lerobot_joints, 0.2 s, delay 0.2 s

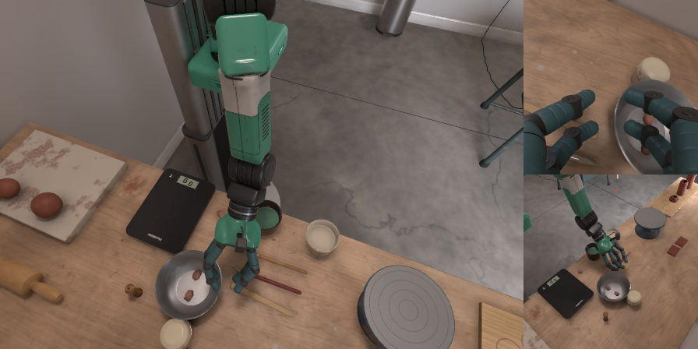R joints 61 49 116 33 -35 59, 285 -562 102, 5 -74 -67, -92 -30 26, 28, tips 18 -23 146, 18 21 146, -18 21 146, -18 -21 146. Torso joints 914. Camera 402 -653 749, -19 48 -86, 93 37 0
{"j1.pos": 60.6, "j2.pos": 48.9, "j3.pos": 116.4, "j4.pos": 33.4, "j5.pos": -35.3, "j6.pos": 58.6, "grip.pos": 22, "thumb_x.pos": 18.4, "thumb_y.pos": -22.7, "thumb_z.pos": 146.5, "index_x.pos": 18.4, "index_y.pos": 21.4, "index_z.pos": 146.0, "middle_x.pos": -18.4, "middle_y.pos": 21.4, "middle_z.pos": 146.0, "ring_x.pos": -18.4, "ring_y.pos": -21.4, "ring_z.pos": 146.0, "t1.pos": 914.4}

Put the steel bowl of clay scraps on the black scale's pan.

{"j1.pos": 61.8, "j2.pos": 51.2, "j3.pos": 116.0, "j4.pos": 31.2, "j5.pos": -36.8, "j6.pos": 60.6, "grip.pos": 24, "thumb_x.pos": 18.4, "thumb_y.pos": -23.3, "thumb_z.pos": 146.7, "index_x.pos": 18.4, "index_y.pos": 23.1, "index_z.pos": 146.2, "middle_x.pos": -18.4, "middle_y.pos": 23.1, "middle_z.pos": 146.2, "ring_x.pos": -18.4, "ring_y.pos": -23.2, "ring_z.pos": 146.2, "t1.pos": 914.3}
